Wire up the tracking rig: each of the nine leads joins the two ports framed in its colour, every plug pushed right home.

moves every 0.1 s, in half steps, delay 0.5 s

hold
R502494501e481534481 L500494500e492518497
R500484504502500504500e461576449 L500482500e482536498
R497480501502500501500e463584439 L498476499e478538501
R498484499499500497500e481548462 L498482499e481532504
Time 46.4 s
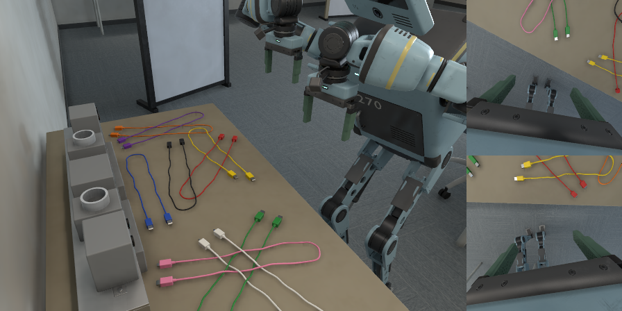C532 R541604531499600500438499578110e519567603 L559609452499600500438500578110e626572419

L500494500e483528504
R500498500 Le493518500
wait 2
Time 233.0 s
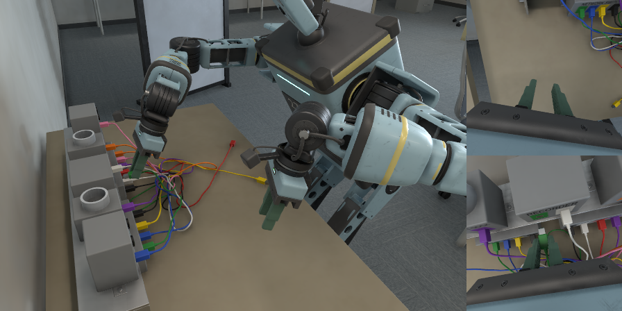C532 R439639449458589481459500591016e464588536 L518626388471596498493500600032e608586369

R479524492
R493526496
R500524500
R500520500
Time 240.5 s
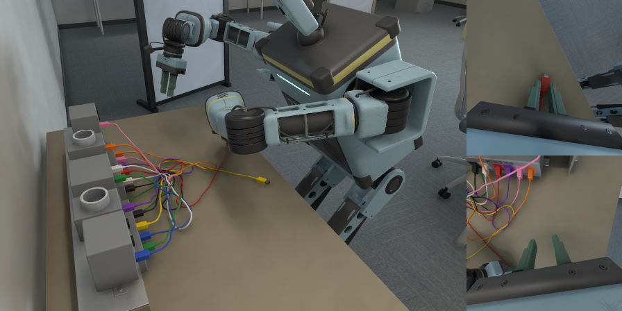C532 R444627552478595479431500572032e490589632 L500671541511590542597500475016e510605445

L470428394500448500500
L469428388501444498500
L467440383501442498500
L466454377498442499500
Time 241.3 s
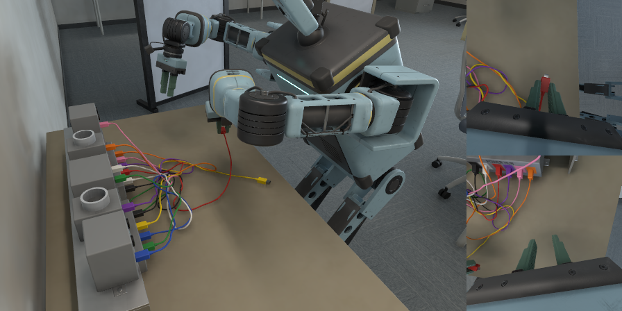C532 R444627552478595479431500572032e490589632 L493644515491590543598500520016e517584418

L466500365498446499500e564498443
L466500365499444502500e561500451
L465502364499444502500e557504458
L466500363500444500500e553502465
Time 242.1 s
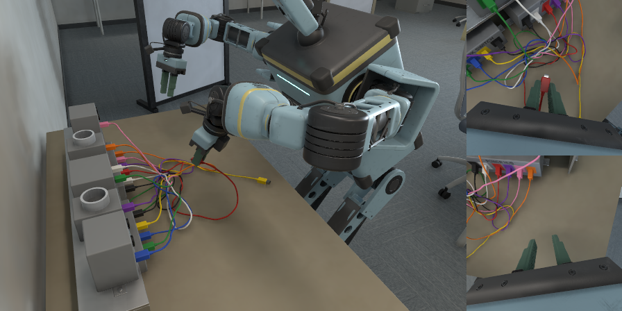C532 R444627552478595479431500572032e490589632 L477636455460589520544500590016e544577385

L472496371499448502500e514504492
L474498384497452501500e504502498
L474508406498462499500e491504504
L473518434500476500500
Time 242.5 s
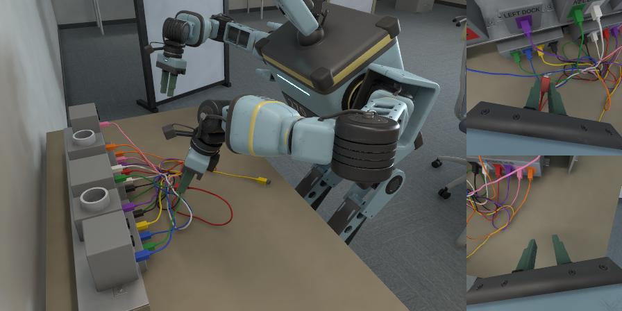C532 R444627552478595479431500572032e490589632 L470636425456590502504500600016e555578379

L474524462499488502500
L480522483
L484516495
L488504497
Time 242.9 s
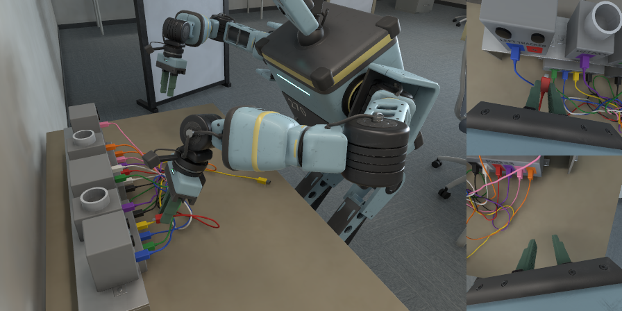C532 R444627552478595479431500572032e490589632 L464636398458590485467500594016e558578377

L494500498
hold
hold
hold
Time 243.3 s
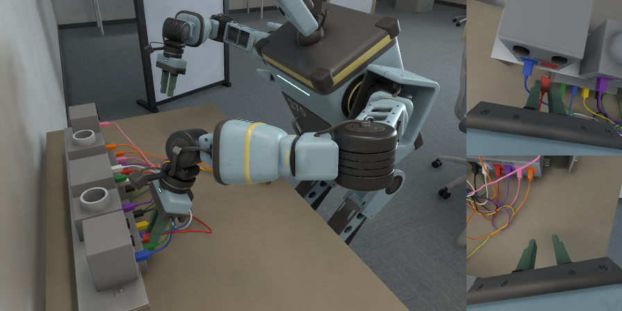C532 R444627552478595479431500572032e490590632 L460640391459589482459500591016e555581378

L490502496
L481504493
L479504492
L483500494
L484500492
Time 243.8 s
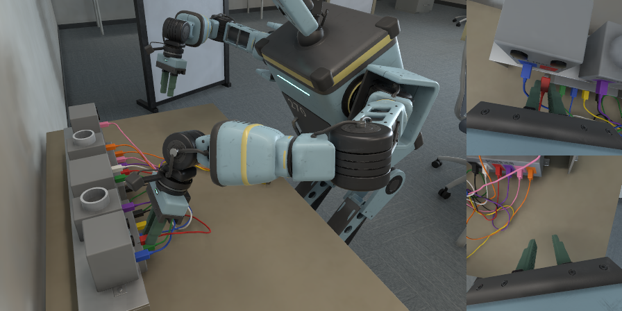C532 R444627552478595479431500572032e490589632 L458641390459589481459500591016e554581379

L479500489
L472502487
L471502486
L475502487
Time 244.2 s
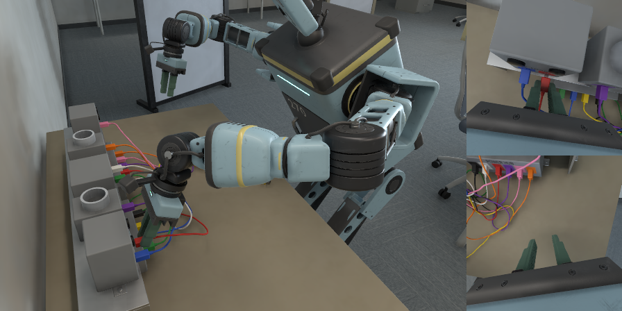C532 R444627552478595479431500572032e490589632 L455641389459589482459500591016e551582380

L479502489
L490502494
L499502497e510494495
L500502500e509490496
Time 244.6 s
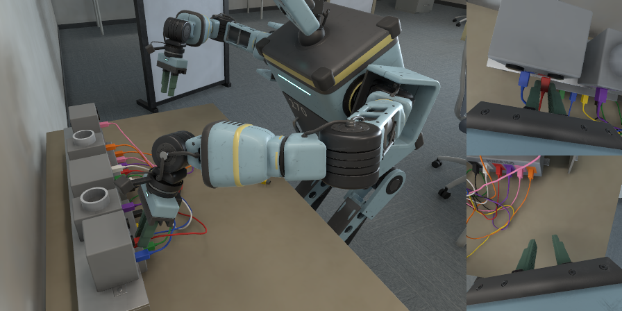C532 R445627553478595479431500572032e490589632 L455641389461590482459500591016e549583381

L500500500e503494499
hold
hold
R512504489500490500500 L500500500500500500516
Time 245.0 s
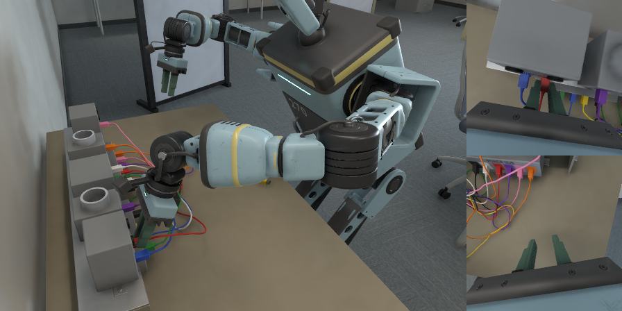C532 R445627553478595479431500572032e490590632 L454641388461590482459500591016e549583381

R528510475499480502500 L502498501
R548518457498466503500 L515486507
R565524442496452502500 L529472511
R577528430496444502500e480496483 L546464513500502500500
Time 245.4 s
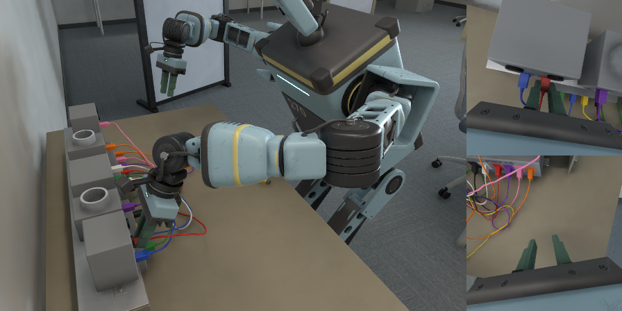C532 R444627552479595479431500572032e490590632 L454641388459589482459500591016e550581381

R583530425496440502500e471494475 L562464511499506497500
R587530422496438500500e464498468 L587472505502512494500
R588532423496438500500e456500458 L612482499504518490500
R587530425496438500500e451500446 L624480495505522489500
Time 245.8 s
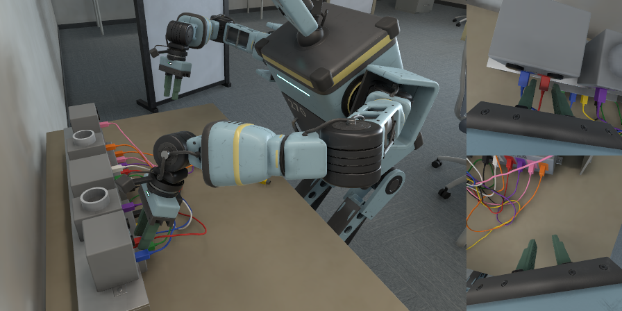C532 R448629549480595477424500565032e489590631 L454641389460590482459500591032e551581380

R590530424494436498500e448504436 L631482495505524489500
R589530426494438498500e446508428 L626482494505524489500
R588532428494438498500e446512414 L621486496503522488500
R588532428495438497500e447514400 L604486497502520489500
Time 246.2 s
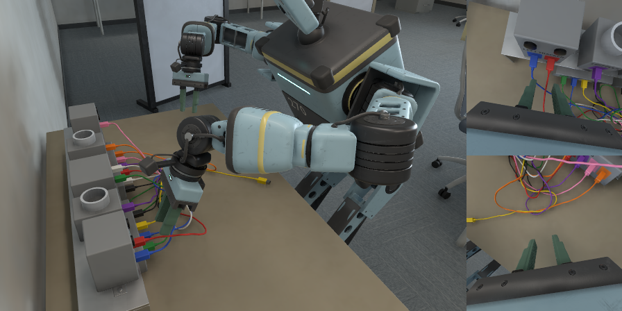C532 R468636532492594467402500521032e483590626 L469633391460590484464501593032e563577375

R590532429495438497500e452518389 L585488497503516492500
R590530429495438497500 L559492497502512494500
R586530431497440498500 L537498497500508496500
R577528437497444498500 L515498498
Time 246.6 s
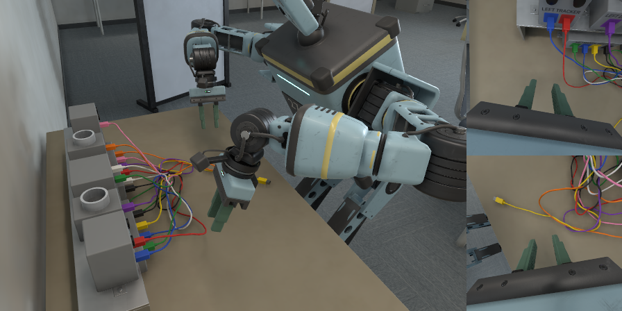C532 R487642516509593464403500475032e472590612 L496629390465593493480500598032e588579369

R572526446498450496500
R561526456498460496500e499522407 L500498500
R543526466498470496500e504516429
R524526480498480499500e505518458
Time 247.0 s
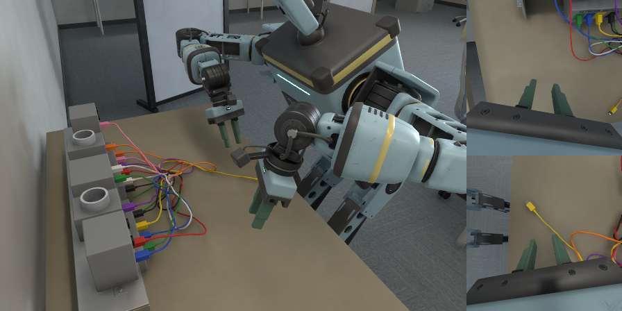C532 R504649502525592469422500438032e461594588 L513627390469595497491500600032e604584369

R513522491
R504514498500498500500
R500506500
hold
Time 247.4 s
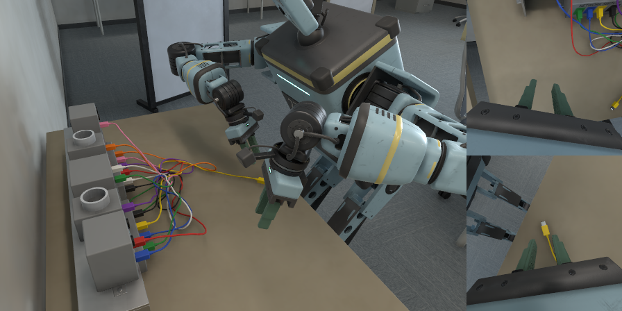C532 R521655488538591481456500410032e459600563 L517626389470596498493500600032e606585369

hold
R499518502498504499500
R501536503498506499500
R501544503500506500500
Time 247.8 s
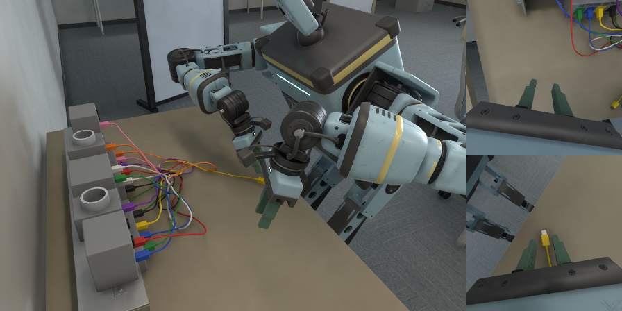C532 R525660485540590485464500407032e459603557 L517626389470596498493500600032e606585369

R500542500
R500534500500502500500
R502526501500502500500
hold
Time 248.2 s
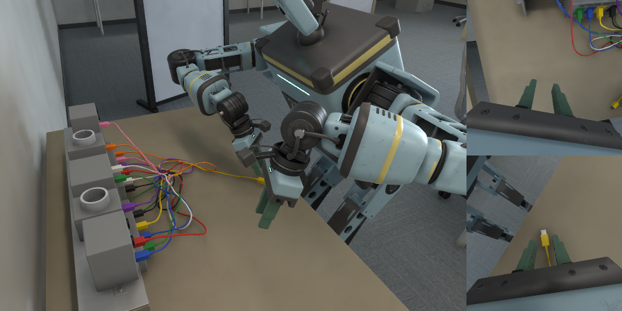C532 R525663486541590484463500407032e459604558 L517626389470596498493500600032e606585369

R500504500
R500504500500500500476
hold
hold
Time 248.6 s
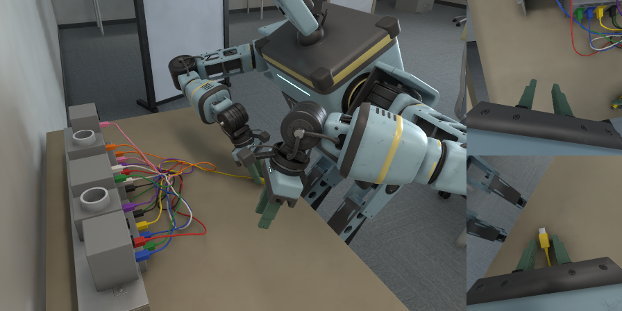C532 R525670486540590483461500408032e460610559 L517626389470596498493500600032e606585369

hold
hold
hold
hold
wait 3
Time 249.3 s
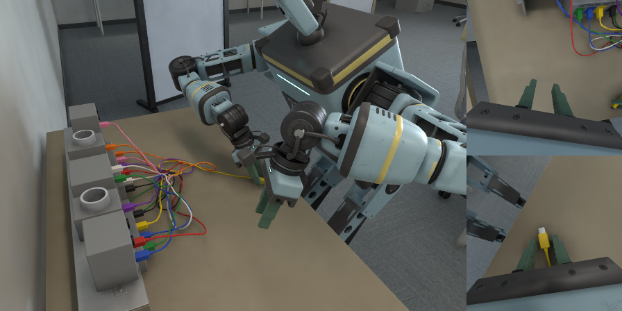C532 R525671486540590483460500408032e460611559 L517626389470596498493500600032e606585369

R501482498e497482498
R497460498499502502500
R487442501500510500500
R472434506501520498500
R446430511500536500500
R424428516500552500500
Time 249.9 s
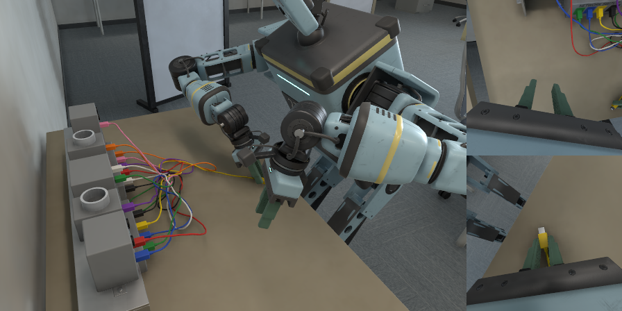C532 R525671486540590483460500408016e460611559 L517626389470596498493500600032e606585369

R412428520499562497500e503450596
R406432521499564497500
R398442523500564500500
R392456524500564500500
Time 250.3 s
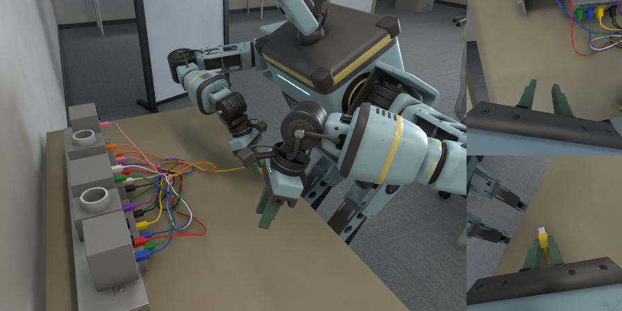C532 R522660486539590479453500412016e459603562 L517626389470596498493500600032e606585369

R389472527500564500500
R384486531500564500500e522486559
R378496532500564500500
R377500534500564500500 L500500500
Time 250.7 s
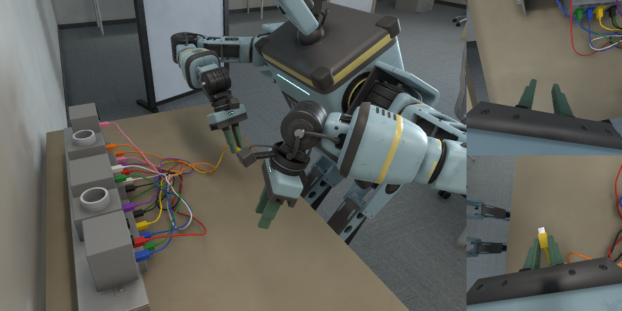C532 R507647490529589466424500435016e460593581 L517626389470595498493500600032e606585369

R376500535502564501500
R376500535502564501500
R379498535500564500500e505494510
R381498536500564500500e502490501
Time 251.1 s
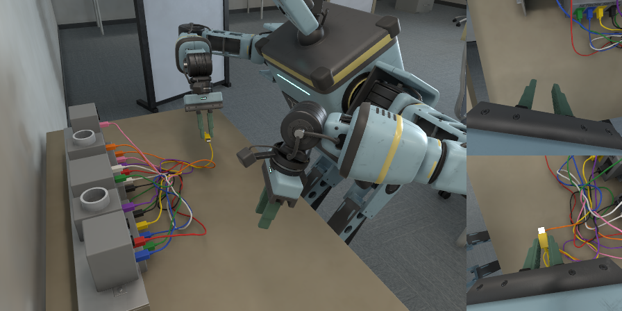C532 R480638496507589455401500484016e464589597 L517626389470596498493500600032e606585369

R381494536501564503500
R382494537502564501500
R393494534500560500500
R403494531499554502500
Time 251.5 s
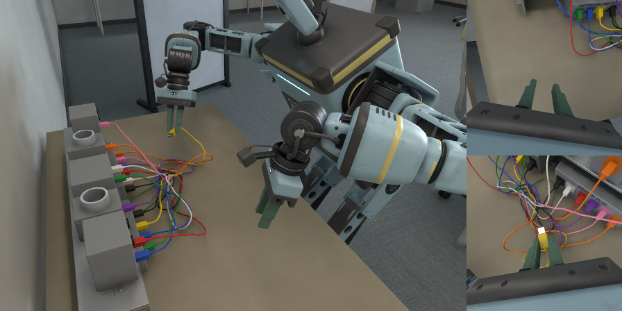C532 R457638503489589456403500526016e467590604 L517626389470595498493500600032e606585369

R418504522501542503500
R437516510502528501500e488502471
R460524501500514500500e491502477
R477522495500504500500
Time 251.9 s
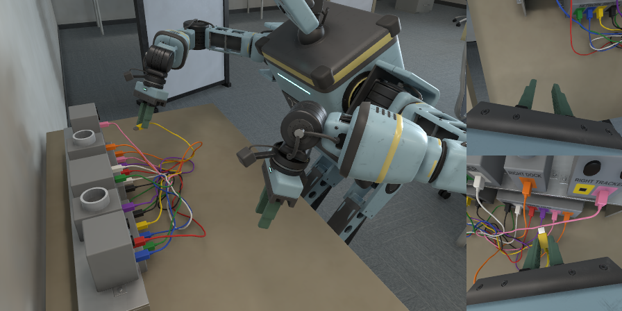C532 R430637510469589467427500568016e467588603 L517626389470595498493500600032e606584369

R485512493
R490506494
hold
R498500499
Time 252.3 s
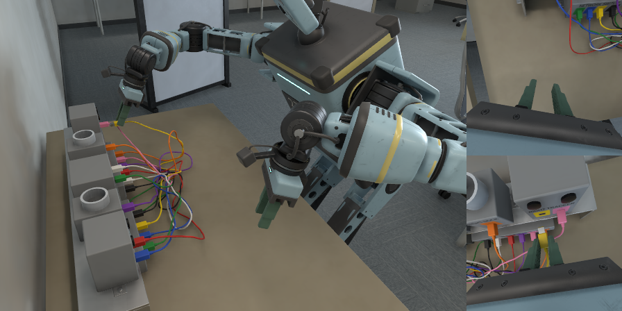C532 R409637516459589480458500591016e464589597 L517626389470596498493500600032e606585369

hold
hold
hold
R497500498
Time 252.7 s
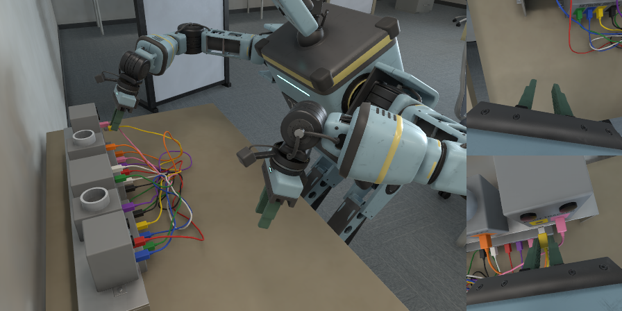C532 R405640515458589481460500591016e463590594 L517626389470595498493500600032e606585369

R492502495
R488502493502500501500
R485502493
R485500493
R484500492
R481502493
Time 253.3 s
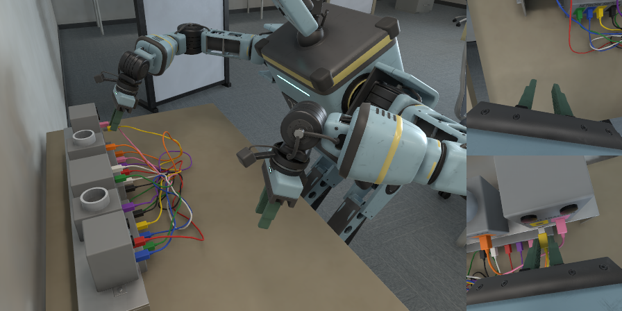C532 R404640515458589481459500591016e463590594 L517626389470596498493500600032e606585369

R479502492
R476502490
R471502489
hold
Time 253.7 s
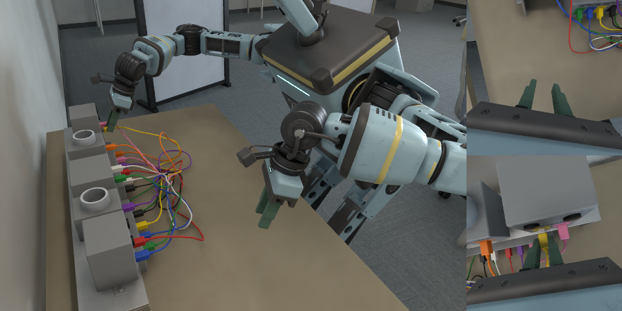C532 R402640514458589482459500591016e462590591 L517626389470595498493500600032e606585369

R478502493
R488502497
R499502502
R502502501
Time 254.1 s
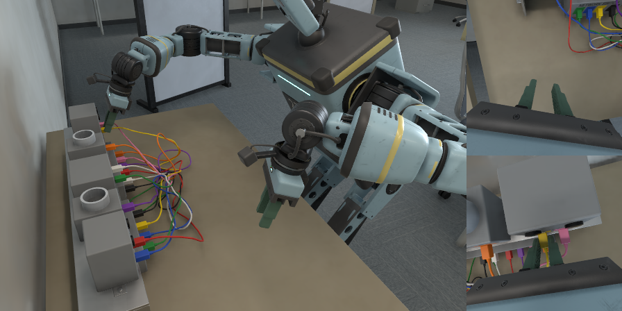C532 R400640513459590483459499591016e461590588 L517626390470595498493500600032e606585369

hold
hold
hold
hold
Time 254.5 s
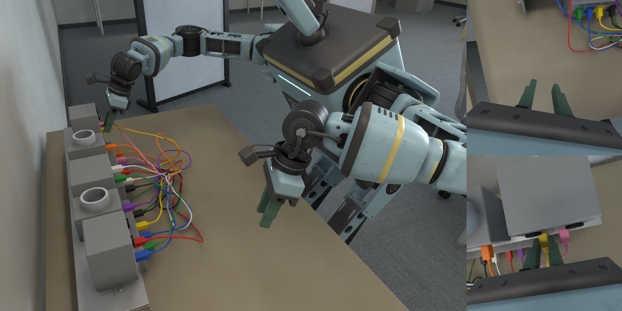C532 R400640513460590483460499591016e461590588 L517626390470595498493500600032e606585369

R502502501
hold
hold
R502502504501500498516
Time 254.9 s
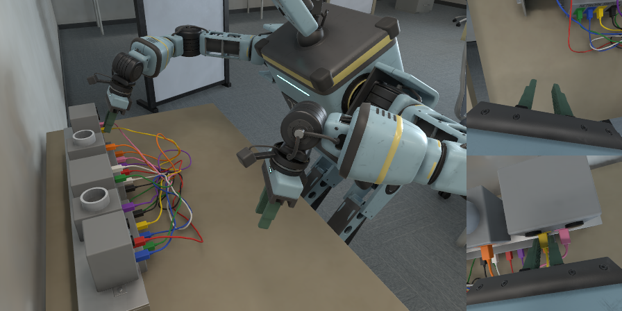C532 R400640513458589482460500591016e462590590 L517626389470596498493500600032e606585369

hold
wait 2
R506490502500500500496
R522476507
R535464496e506478513
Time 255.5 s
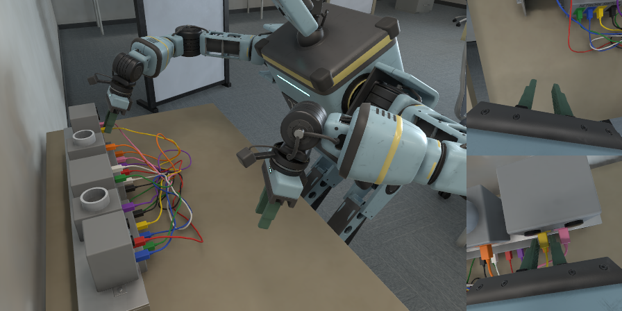C532 R400641513458589482460499592030e462591590 L517626389470596498493500600032e606585369

R544460476e500476496
R547466437498500499500e492478464
R546482401e483484426
R542484377e483482399
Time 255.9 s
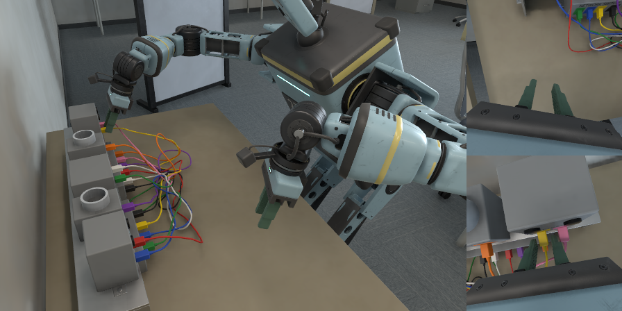C532 R402639513458589482460499591028e462590590 L517626389470596498493500600032e606585369

R542490373501500498500e488486388
R543486371e495486384
R544488374501500498500
R544486374
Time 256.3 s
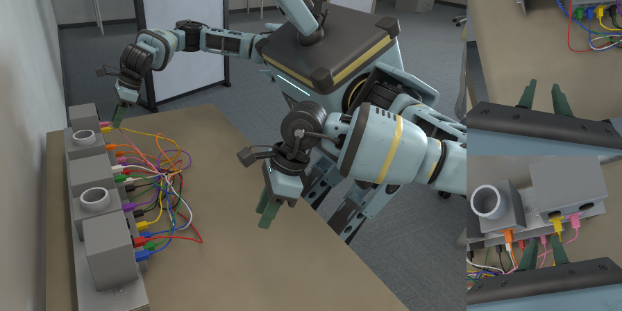C532 R411632505458589482460500592028e462586589 L517626389470596498493500600032e606585369

R541488379
R537494393e529494398
R532498411498498499500
R521504437
